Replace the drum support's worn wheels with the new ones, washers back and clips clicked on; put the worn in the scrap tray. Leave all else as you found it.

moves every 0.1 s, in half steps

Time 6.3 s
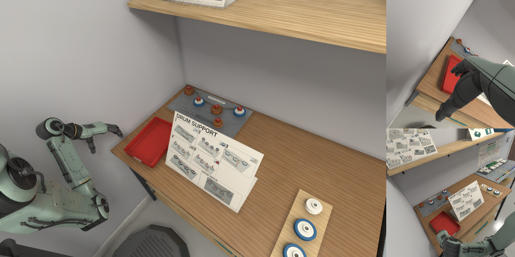C549 R374675389500600500566500575115t519487648i527625649m505626650r484626645e389672304

hold
R500496500
R500486500e500486500
R500472500e501470498
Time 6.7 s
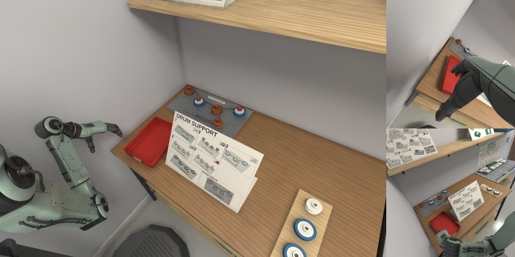C549 R374673389500600500566500575115t519487648i527625649m505626650r484626645e389671305

R500460500e500460500
R500450500e496458505
R500450500e496458505
R500456500e499458502
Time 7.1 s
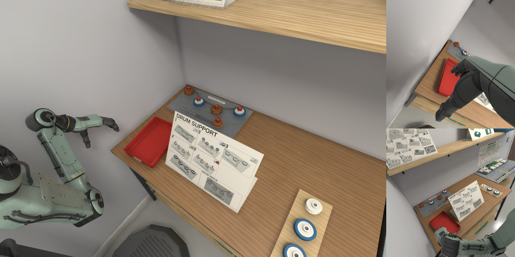C549 R374662389500600501566500575115t519487648i527625649m505626650r484626645e389661305

R500460500e500458500
R500460500e501460498
R500458500e500460500
R500460500e500460500
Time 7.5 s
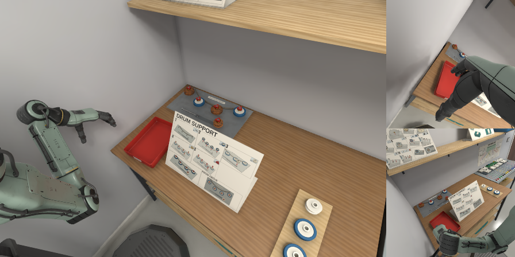C549 R374652389500600501566500575115t519487648i527625649m505626650r484626645e389652306

R500462500e501460498
R500462500e501460498
R501460498e500460500
R501464498e503462497
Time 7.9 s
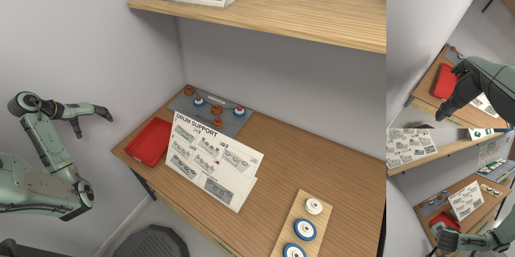C549 R374644389500600500566500575115t519487648i527625649m505626650r484626645e389643305

R500476500e505466491
hold
hold
hold
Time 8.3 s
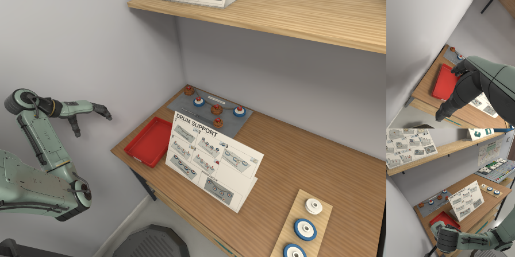C549 R374642389500600500566500575115t519487648i527625649m505626650r484626645e389639304

hold
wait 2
Rr500498500
R500498500i502500500m501500500r500477500
Ri503500500m502500500r501439484
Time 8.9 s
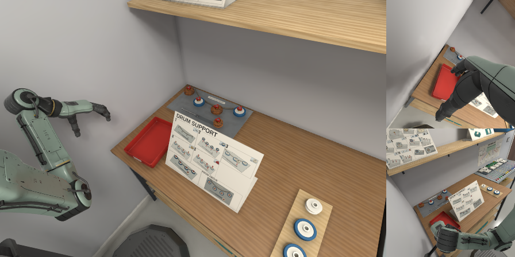C549 R374642389500600500566500575115t519487648i528625649m505626650r484618646e389639304

Rm503500500r502429448
Rr502454439
Rr502486456
Rr501499484
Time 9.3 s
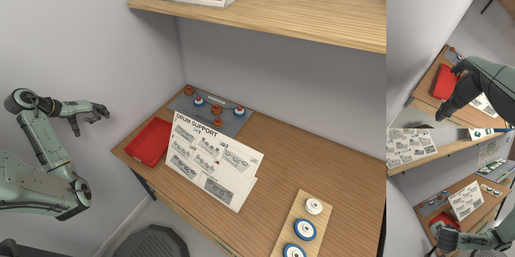C549 R374642389500600500566500575115t519487647i530625649m508626650r486548583e389639304

Rr501500495
R503500500t500502501i500496501m500498500
R516504505t500505501i500492501m500495500r500500499
R534508512t500508501i500490500m500492500
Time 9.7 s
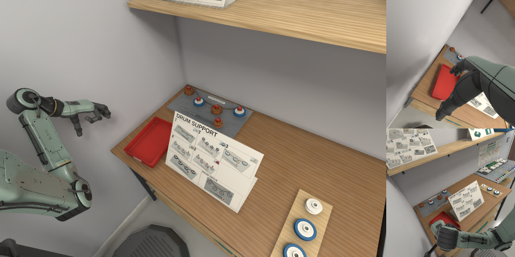C549 R377642390500600500566500575111t520490648i530618650m508622650r487548580e390639304

R559514519t500510501i501490500m500490500
R578518527t500509501i501491500m500489500
R589520533500498500500t500506500i500490500m500489500
R594520537t500504499i500490500m500490500
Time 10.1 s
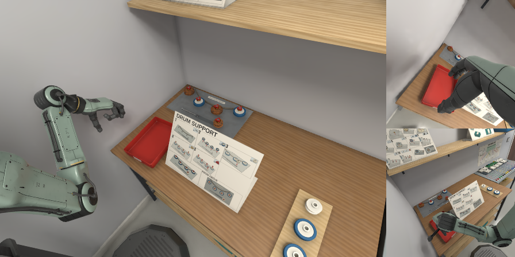C549 R394646396499600499565501576086t520501650i531605650m508608650r487548580e394640303

R594520539t500503498i500489500m500490500
R596518541t500507499i500489500m500490500
R596516541t500509500i500489500m500489500
R594516542t500510500i500490500m500489500
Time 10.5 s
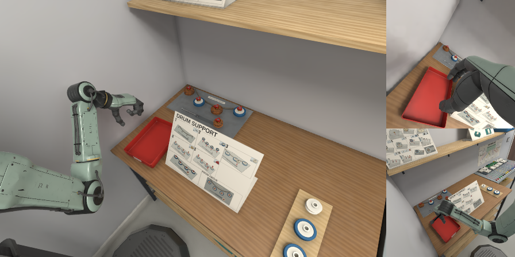C549 R412650404499600499565501576067t520508649i531593650m508596650r487548580e399639306

R594518542t500511500i500495500m500489500
R596518541t500511500i500496500m500495500
R597518539t500511500m500497500
R595518538503498497500t500501500i500497500m500498500
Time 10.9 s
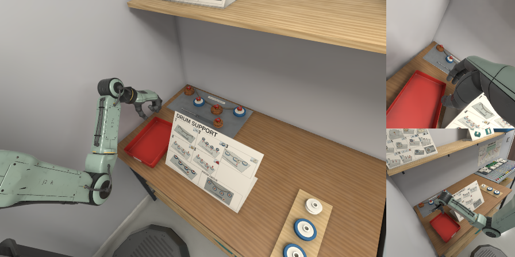C549 R434654413499600499565501576046t520522649i531586650m508587650r487548580e405637313

R595518538t500504499i500496499m500495499r500500498
R596518536t500502500i500501500m500499500r500501500
R598518535t500502500i500501500
R597518532t500506500i500499500m500499500r500500499
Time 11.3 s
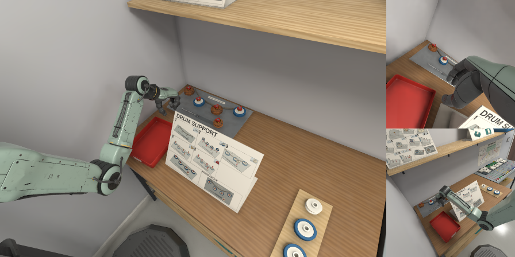C549 R457659422500600499564501577041t520525649i531585650m508585650r487549580e412634320

R600520529503498500500t500502500i500501500m500501500r500499500
R601520525
R602520520501498498500r500500501
R601522517
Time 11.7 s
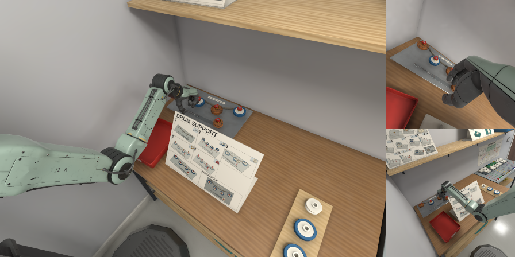C549 R480664427499600499563501578040t520527649i531586650m508585650r487548580e423629327

R600524516
R600526513501498498500
R601528509
R597530506503498497500
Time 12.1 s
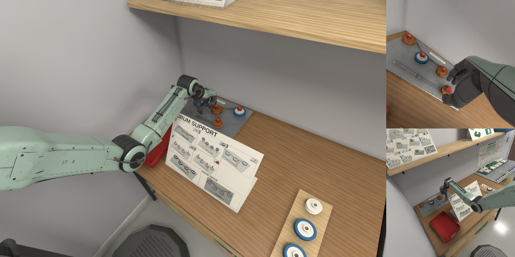C549 R499670429499600499562501578040t520526649i531586650m508586650r487548580e435622334

R584538504
R566542501
R537540502
R514532501501498498500
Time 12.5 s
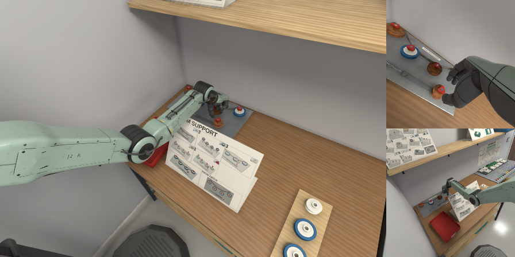C549 R514680429499600499562501579040t520526649i531586650m508586650r487548580e444615337

R502520501
hold
hold
hold
hold
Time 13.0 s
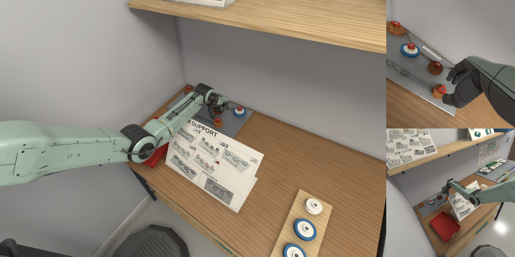C549 R514681430500600500561500579040t520526649i531586650m508586650r487548580e444615337

R504508508
R509518515
R509526515
R507534508
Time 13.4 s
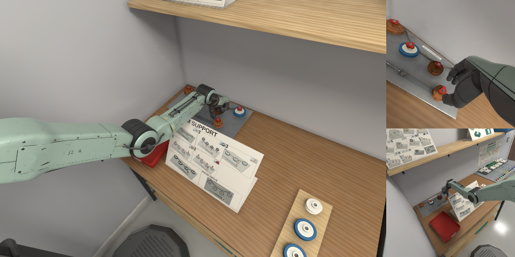C549 R515685432500600500561500579040t520526649i531586650m508586650r487548580e447611341

R503536503
R500534500
R498532499
R500528500
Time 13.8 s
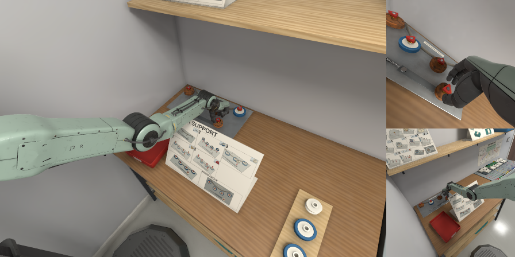C549 R516693432500600500561500579040t520526649i531586650m508586650r487548580e449607343

R500516500
hold
hold
R500498500
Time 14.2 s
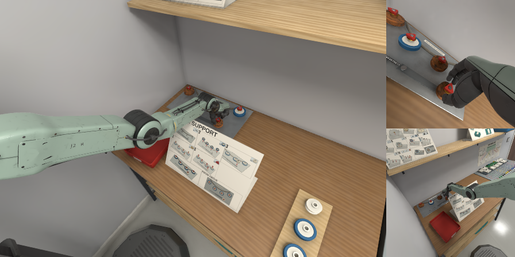C549 R516695432500600500561500579040t520526649i531586650m508586650r487548580e450606344

Rt500502500i500498500m500498500
Rt500505500i500495500m500495500
hold
Rt500504500i500495500m500495500
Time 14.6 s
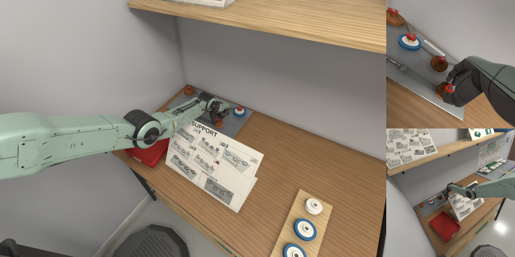C549 R516695432500600500561500579032t520530649i531582650m508581650r487548580e450606344

Rt500504500i500495500m500495500
Ri500495500m500495500
Rt499504500i500495500m500499500
Rt499504500i500495500
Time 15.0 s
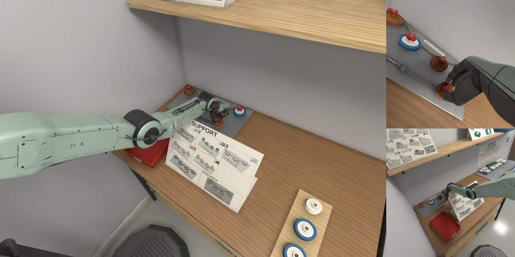C549 R516695432500600500561500579024t520534649i531576650m508578650r487548580e450606344

Rt500504500i500495500m500501500
Rt500504500i500495500
Rt500499500i500494500
Rt501506498i499497498m500495498r500500499
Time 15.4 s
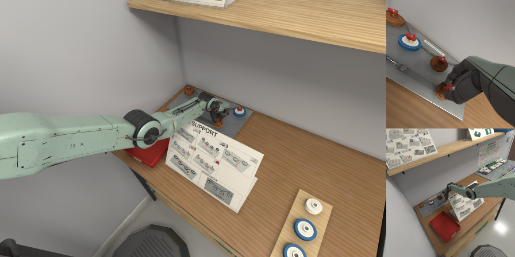C549 R516695432500600500561500579018t519538649i531571650m508579650r487548580e450606344

Ri499498498m500496498r500500498
Rt501508498i499497498m500495498r500500497
R500498500500502500500t500508498i499495499m500495499r500500497
R500496500500512500500t500509498r500500497
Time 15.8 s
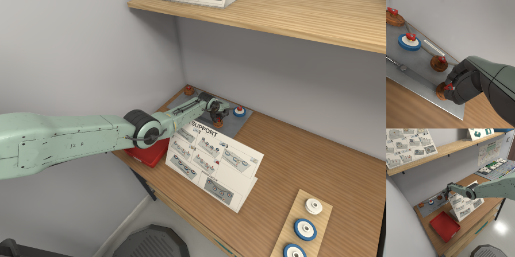C549 R516695432500600500561500579016t520539648i531571649m508577649r487548577e450606344

R500494500500522500500t501509498m500494499r500501497
R500494500501526498500t501510497i499494498m500494498r500501497
R500492500501528498500t502511497m499493498
R502490501500528500500t503513497i499493498
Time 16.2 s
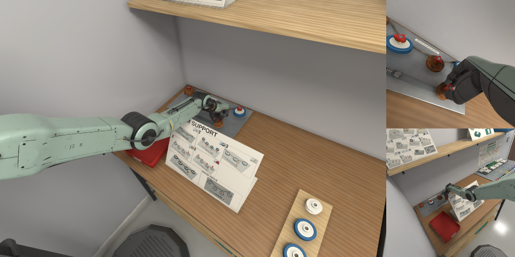C549 R516694432500600501575500566014t518540648i531570650m508576650r487549573e446608344

R500492500500528500500
R500498500498526499500t503514496m500493497
R500502500498524499500t502516495i498491497m500492497r500501499
R500500500500516500500t502517495
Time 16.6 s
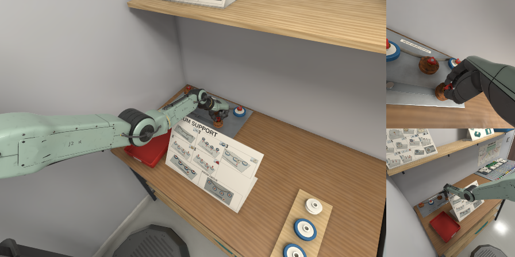C549 R516693432500600500587500549013t519540648i531569650m507575650r487550573e445606348

hold
Rt503519494i498490496m500491496r500500499
Rr500500498
Rt502518494i498491497r500501497
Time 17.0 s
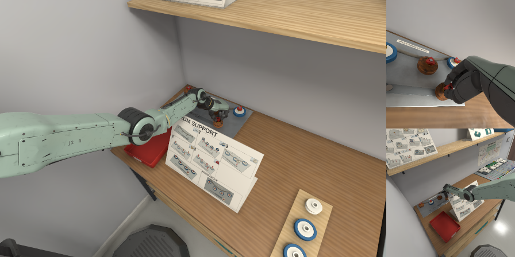C549 R516693432500600501588500547012t519540648i532569650m507575649r487550571e445606348

Rt502513496i498494498m500494498
Rt502510497i498495499m500495499r500501498
Rt501508498i498496499m500496499
R500498500t501506499i499496499m500497499
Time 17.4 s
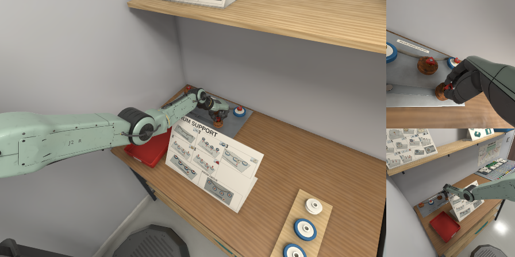C549 R516693432500600501588500547014t519540648i531570650m508576650r487552568e445606348

R500488500t501505499i499496499
R500478500i499497499m501497499r500499501
R498468499t501505499m501498499r500499502
R493464499499502502500
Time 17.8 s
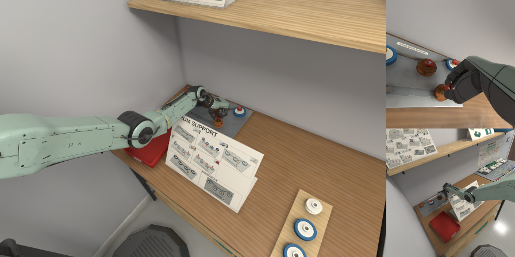C549 R516690432500600501588500547015t519539649i531570650m508576650r487551569e443609346

R480468497499510502500r500499502
R464480494500518500500r500499502
R445496492498526499500
R433510490498532499500
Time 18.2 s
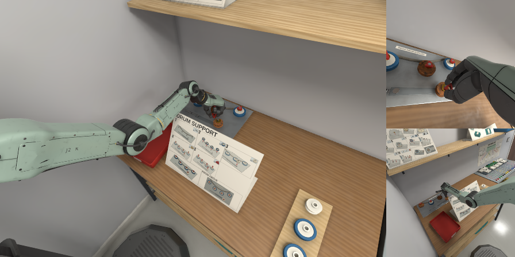C549 R510684431500600501592500538015t519539649i531570650m508576650r487550571e436614343

R429522489500534500500
R431530491499536502500
R431540491497536500500
R435548491497534500500
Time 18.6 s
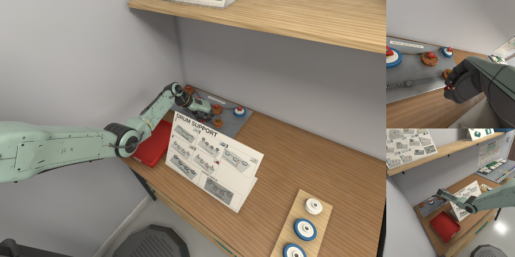C549 R495689429500600501599500512015t519539649i531570650m508576650r487550572e427617344

R447558493499528502500
R461562494500520500500
R480554497500512500500
R493544499
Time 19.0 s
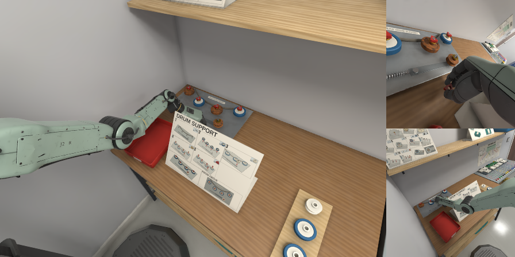C549 R484702427500600500600500493015t519539649i531570650m508576650r487550572e425613351

R500532500
R500526500
R500514500
hold
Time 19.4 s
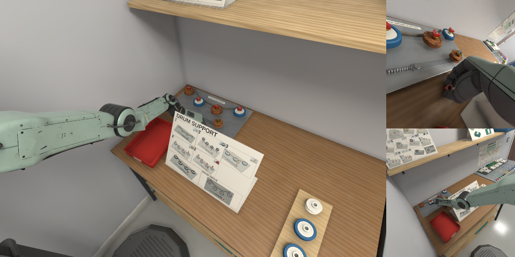C549 R484708428500600500600500492015t519539649i531570650m508576650r487550572e427607357

hold
Rt501503499i500499499m500498499
Rt500501500i500499500m500499500
Rt500499500i499500500m500501500
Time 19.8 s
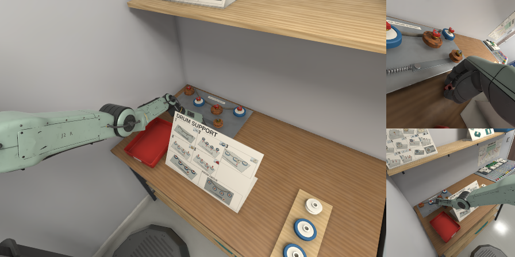C549 R484708428500600501600500492015t519539649i531571650m508576650r487550572e427607356

Ri500501500
Rt500498500i500501500m500501500
Ri500502500m500501500
Rt500494500i500505500m500505500
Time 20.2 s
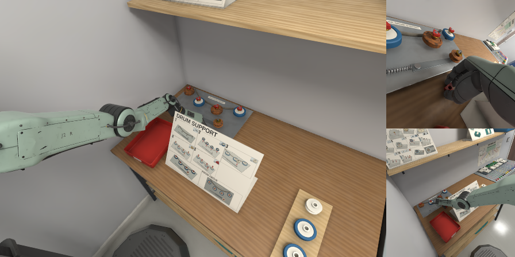C549 R484708428500600501600500492018t519538649i531572650m508578650r487550572e427607356

Rt500491500i500512500m500509500r500499503
Rt500486500i500515499m500512499r500499505
R500502500t501487500i499515499m500512499r500499506
Rt501490500i499507500m500506500
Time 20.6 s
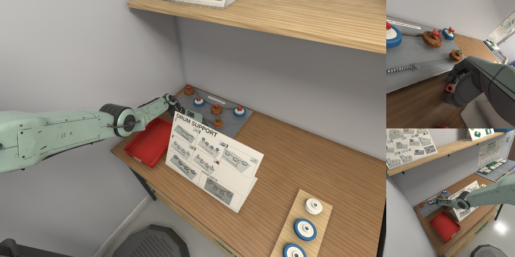C549 R484709427500600500600500492043t519526648i531587649m508590649r487548577e427606357

Ri500499500m500499500r500500503
Rm500495501
Rt500502500i500499500m500499500
Rt500504500i500498500m500497500
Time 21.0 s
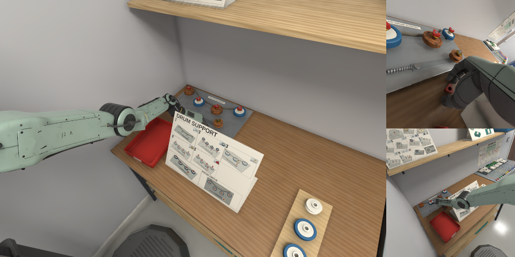C549 R484709427500600500600500492048t520521648i531587649m508589650r487548579e427606357

Rt500503500i500500501m500498500
Rt500508499i500497500m500496499r500500498
Rt501514498i499494499m500493499r500500496
Rt501515497i499492498m500493498
